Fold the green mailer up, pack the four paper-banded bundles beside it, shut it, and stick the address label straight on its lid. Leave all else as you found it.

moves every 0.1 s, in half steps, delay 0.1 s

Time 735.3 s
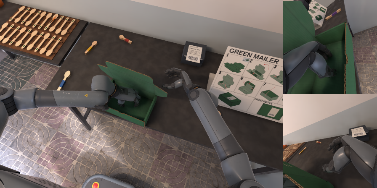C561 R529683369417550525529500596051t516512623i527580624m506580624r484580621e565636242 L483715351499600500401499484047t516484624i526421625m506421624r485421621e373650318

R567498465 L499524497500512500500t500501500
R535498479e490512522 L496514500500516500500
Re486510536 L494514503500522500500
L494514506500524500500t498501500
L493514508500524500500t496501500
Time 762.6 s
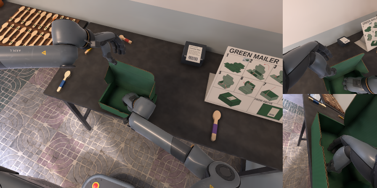C561 R484715347500600500447500585047t517515623i526578625m506579624r485579621e555649255 L475642369538591484460500408038t517480624i526426625m506426625r485426621e360598316

hold
hold
R503522495t498499500 L503534502e524516518
R503520495 L505564503500502500500e528528523
L504568505e530532524
Rm500501501 L503554506
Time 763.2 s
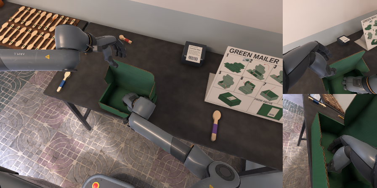C561 R484715347500600500448500585048t517514623i526578624m506579624r485579621e555649255 L476648369537591484460500408038t517480624i526426625m506426625r485426621e360600317

L502530504
Rt498500501 L500514500
Rm500502501 L501504498
Ri500502501
Ri500499500 Lt500497500i500502500m500503500r500502500
Lt500495500i500505500m500505500r500504500
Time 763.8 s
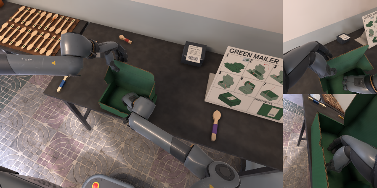C561 R484715347500600500448500585048t517515624i527580625m506579625r485579621e555649255 L476655370537591484460500409038t517480624i526426625m506426625r485426621e361603318

Lt500495500m500505500r500504500
Rt497500500 Lt500495500i500505500m500505500r500504500
Rm500502500 Lt500496500i500505500m500505500r500504500
Rt497500499 Lt500496500i500505500m500505500r500504500
Lt500496500i500505500m500505500r500504500
